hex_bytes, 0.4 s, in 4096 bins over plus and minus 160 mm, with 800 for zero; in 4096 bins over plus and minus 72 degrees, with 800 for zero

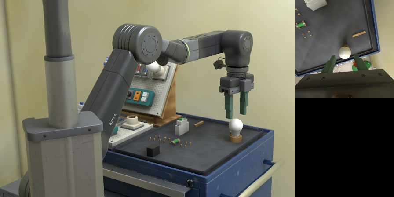R 271 448 1446, 0 100 0, 78 0 63, 56. Base. Camera 547, -1 26 96, 100 2 0

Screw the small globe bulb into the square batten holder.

80380C9D98008008007DF800800800
